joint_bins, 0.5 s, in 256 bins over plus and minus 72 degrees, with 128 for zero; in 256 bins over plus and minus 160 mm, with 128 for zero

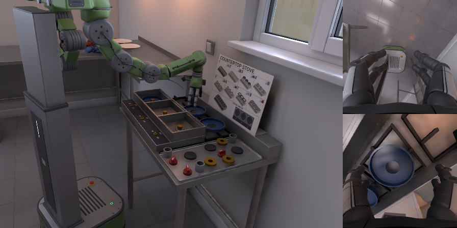R joints 14 34 18 53 130 134 86, 617 -335 98, -1 0 -100, 86 51 -1, 126, tips 18 -83 142, 18 83 141, -18 83 141, -18 -83 142. L joints 88 -59 84 86 122 145 -143, 91 453 121, 0 0 -100, 100 6 0, 60, tips 18 38 147, 18 -38 146, -18 -38 146, -18 38 146. Torso joints 752. Base. Camera -552 -1326 728, 63 64 -43, 73 -68 5

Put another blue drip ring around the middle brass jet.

128 129 126 127 130 126 129 255 128 128 128 128 128 128 128 128 128 128 128 128 128 128 128 128 128 128 128 121 128 128 128 128 128 128 128 128 128 128 128 128 128 128 128 128
